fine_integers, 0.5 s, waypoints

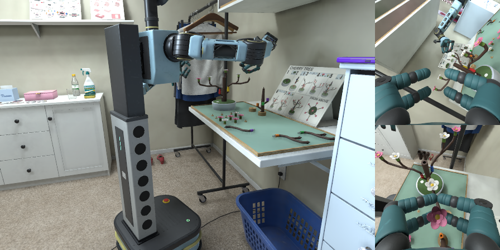R 564 -141 1065, 8 70 -71, 99 -12 0, 0, tips 19 -7 108, 19 7 108, -19 12 109, -19 -12 110. L 424 201 1095, 42 -89 17, -32 -33 -89, 20, tips 19 18 109, 19 -18 109, -19 -18 109, -19 19 109. Base. Camera -526 -1061 1168, 56 78 -29, 80 -59 -3
56449,-14120,106497,-18754,-16697,-7742,0,1858,-674,10818,1857,699,10789,-1857,1178,10943,-1857,-1174,10985,42372,20116,109543,-8648,18232,-24062,2047,1866,1824,10890,1857,-1843,10900,-1857,-1848,10896,-1857,1871,10885,0,0,0

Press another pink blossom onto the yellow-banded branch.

57476,-13930,105213,-18826,-16705,-7821,0,1858,-634,10806,1857,545,10691,-1857,753,10706,-1857,-761,10758,42270,20055,109597,-8625,18242,-24066,2059,1865,1829,10885,1857,-1902,10891,-1857,-1772,10799,-1857,1893,10844,-3,-5,1
